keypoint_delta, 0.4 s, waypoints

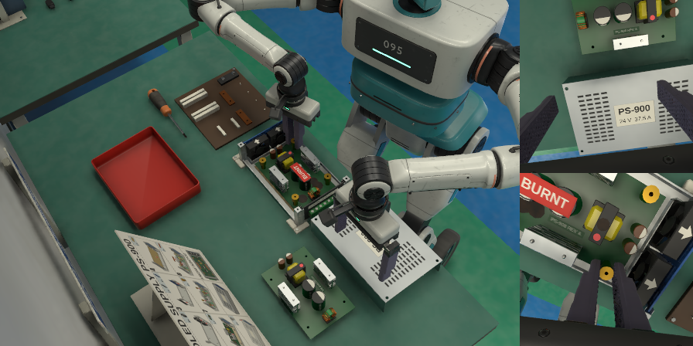R -6 1217 962, 0 100 0, -81 0 59, 17. L 123 1100 576, 0 100 0, -56 0 83, 128. Base. Camera 1267, -6 81 58, 100 8 0

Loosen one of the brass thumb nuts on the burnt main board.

R500501499489500529509500472 L500500500 B500500500
